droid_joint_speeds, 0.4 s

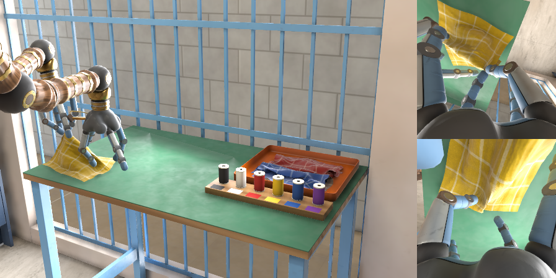R joints -37 40 32 53 -19 -88 34, 746 30 15, -1 1 -100, 93 -38 -2, 61, tips 0 -40 179, 146 0 158, 0 40 179, -146 0 158. L joints -28 36 50 78 -16 -105 -53, 746 208 94, 1 -20 -98, -83 54 -12, 0, tips 0 11 176, 115 3 177, 0 -8 175, -115 0 177. Torso joints 517. Base. Camera -390 -1065 618, 81 48 -33, 51 -86 -2

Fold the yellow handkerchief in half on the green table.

[-0.01, -0.02, -0.01, -0.01, 0.02, 0.02, -0.05, 0.74, 0.000, 0.010, -0.004, -0.002, 0.000, 0.001, 0.000, -0.014, -0.003, 0.002, 0.000, 0.003, 0.00, 0.00, 0.00, 0.00, 0.00, 0.00, 0.00, 1.00, 0.000, 0.000, 0.000, 0.000, 0.000, 0.000, 0.000, 0.000, 0.000, 0.000, 0.000, 0.000, 0.000, 0.000, 0.000, 0.000]
